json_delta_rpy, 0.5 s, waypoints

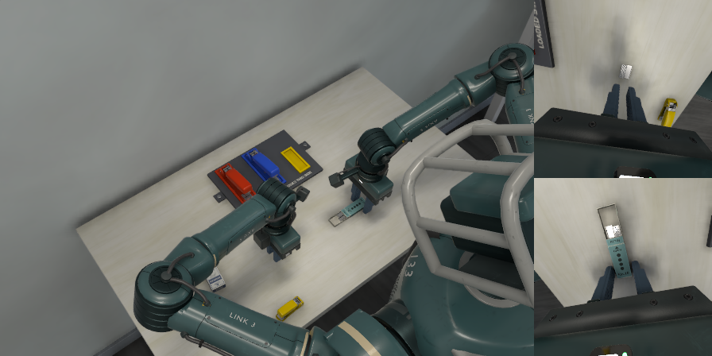R 390 -131 12, 1 2 -100, 100 -1 1, 32. L 394 121 40, 0 1 -100, -100 1 0, 14. Base. Camera -68 467 1124, 47 -34 -81, -59 -81 -1

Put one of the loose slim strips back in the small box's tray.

{"right": {"position": {"x": 0.0, "y": -12.6, "z": 30.6}, "rotation": {"roll": 0.1, "pitch": -0.1, "yaw": 0.0}}, "left": {"position": {"x": -3.3, "y": 1.1, "z": -17.4}}, "base": {"forward": 0.5, "left": -0.1, "turn_left": 0.0}}
